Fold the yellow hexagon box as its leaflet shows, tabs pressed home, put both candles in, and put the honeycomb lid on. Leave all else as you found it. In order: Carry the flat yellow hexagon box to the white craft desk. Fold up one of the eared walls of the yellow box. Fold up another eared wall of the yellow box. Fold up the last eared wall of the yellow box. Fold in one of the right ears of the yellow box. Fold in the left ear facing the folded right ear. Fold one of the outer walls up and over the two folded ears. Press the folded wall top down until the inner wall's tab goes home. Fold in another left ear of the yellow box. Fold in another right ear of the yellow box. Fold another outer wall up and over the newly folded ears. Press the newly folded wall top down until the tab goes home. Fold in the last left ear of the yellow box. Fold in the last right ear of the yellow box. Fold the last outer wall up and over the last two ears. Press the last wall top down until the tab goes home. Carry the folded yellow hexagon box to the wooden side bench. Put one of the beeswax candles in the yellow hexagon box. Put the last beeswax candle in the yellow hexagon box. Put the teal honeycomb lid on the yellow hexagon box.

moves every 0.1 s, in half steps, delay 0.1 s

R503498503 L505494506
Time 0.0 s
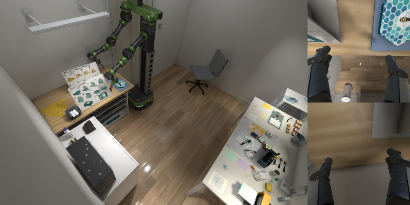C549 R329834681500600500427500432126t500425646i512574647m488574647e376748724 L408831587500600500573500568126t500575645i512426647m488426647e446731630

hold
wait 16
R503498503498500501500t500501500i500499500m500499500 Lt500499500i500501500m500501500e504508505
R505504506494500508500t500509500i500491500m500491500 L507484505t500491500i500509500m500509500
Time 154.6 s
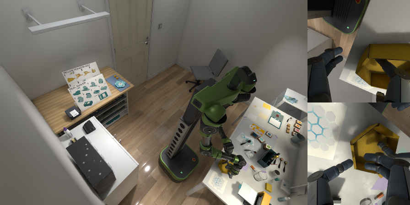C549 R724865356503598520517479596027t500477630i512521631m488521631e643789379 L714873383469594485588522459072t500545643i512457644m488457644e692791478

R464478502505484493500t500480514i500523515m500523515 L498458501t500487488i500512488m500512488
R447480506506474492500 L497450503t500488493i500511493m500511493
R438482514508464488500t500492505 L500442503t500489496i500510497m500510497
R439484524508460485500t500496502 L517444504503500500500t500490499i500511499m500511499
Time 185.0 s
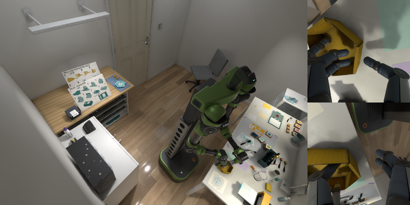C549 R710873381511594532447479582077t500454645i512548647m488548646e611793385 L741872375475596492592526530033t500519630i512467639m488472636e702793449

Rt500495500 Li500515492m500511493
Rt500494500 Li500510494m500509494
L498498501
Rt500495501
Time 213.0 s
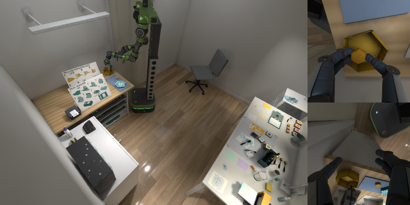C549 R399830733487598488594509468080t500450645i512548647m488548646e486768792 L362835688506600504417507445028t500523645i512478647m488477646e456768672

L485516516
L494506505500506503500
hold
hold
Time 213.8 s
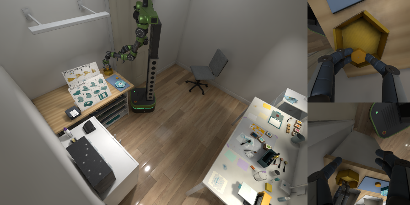C549 R399830733487598488594509468080t500450645i512548647m488548646e486768792 L357838692505600502410505456028t500523645i512478647m488477646e451766674

L503516497
L503528497
L502534499
L502538499
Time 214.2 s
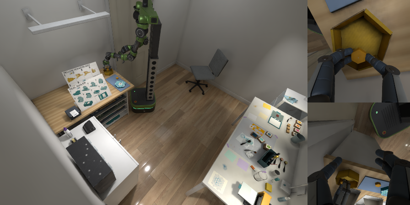C549 R399830733487598488594509468080t500450645i512548647m488548646e486768792 L357842692505600502411505455028t500523645i512478647m488477646e451766674

L502538499
L502532499
L502526499
L502516499
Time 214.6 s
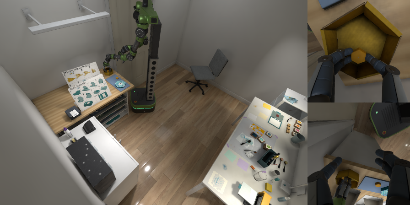C549 R399830733487598488594509468080t500450645i512548647m488548646e486768792 L357848692505600502411505455028t500523645i512478647m488477646e449765674

L503510500501498502500
hold
hold
hold
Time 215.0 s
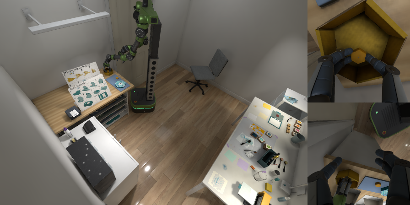C549 R399830733487598488594509468080t500450645i512548647m488548646e486768792 L357850692504600503411505454028t500523645i512478647m488477646e448765675

L502498499t500494499i500505499m500505499
L502496499t500498500i500502500m500502500
Lt500501500i500499500m500499500
L502494499t500502500i500498500m500498500
L503486500t500503500i500497500m500497500
L503478500
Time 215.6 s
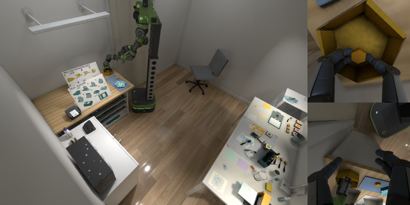C549 R399830733487598488594509468080t500450645i512548647m488548646e486768792 L357850692504600503411505454032t500525646i512477647m488476647e448765675

L503466500i500498500
L502454499
L502448499t500501500
L502448499
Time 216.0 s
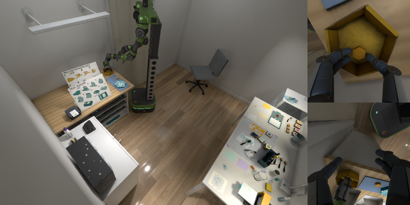C549 R399830733487598488594509468080t500450645i512548647m488548646e486768792 L357845692504600503411505454036t500527646i512474647m488474647e450766674

L503464500
hold
L503494500
hold
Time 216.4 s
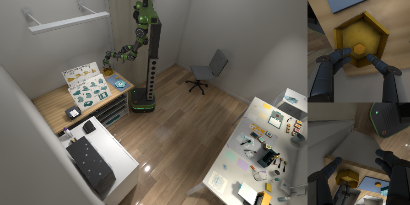C549 R399830733487598488594509468080t500450645i512548647m488548646e486768792 L357838692504600503411505454037t500528646i512474647m488474647e452766673

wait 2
L514494488500498500500t500504500i500496500m500496500
L527490477500494500500t500512500i500488500m500488500
L547488462500490500500t500513500i500487500m500487500
L559490452500488500500
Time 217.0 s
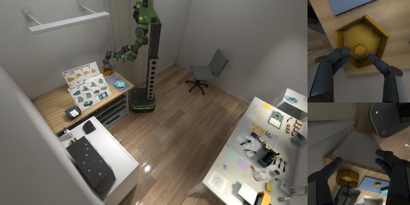C549 R399830733487598488594509468080t500450645i512548647m488548646e486768792 L359837690504600503412505453045t500532646i512470647m488470647e454767673

L568494444500486500500
L573496440499484498500
L574498439499482498500
L577500436499482498500
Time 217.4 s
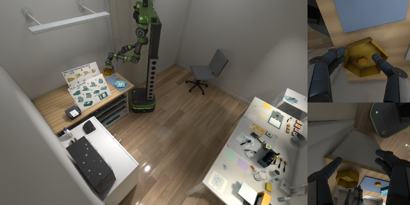C549 R399830733487598488594509468080t500450645i512548647m488548646e486768792 L370836681504600503416505446063t500541646i512461647m488461647e466770668

L586504429500480500500
L597506420500478500500
L600510417500476500500
L591514425499478498500
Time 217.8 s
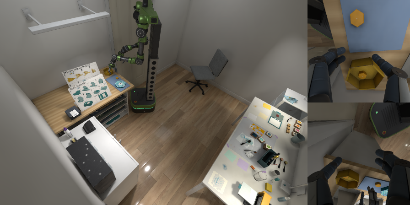C549 R399830733487598488594509468080t500450645i512548647m488548646e486768792 L385836669504600504423505436064t500541646i512461647m488460647e481772664

L568518444499484498500
L544520465499490498500
L523514483
hold
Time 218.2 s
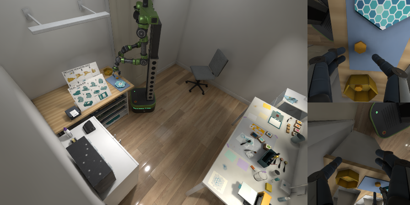C549 R399830733487598488594509468080t500450645i512548647m488548646e486768792 L398839658504600504431506428064t500541646i512461647m488460647e493771663

hold
hold
hold
L501514502t500495500i500505500m500505500
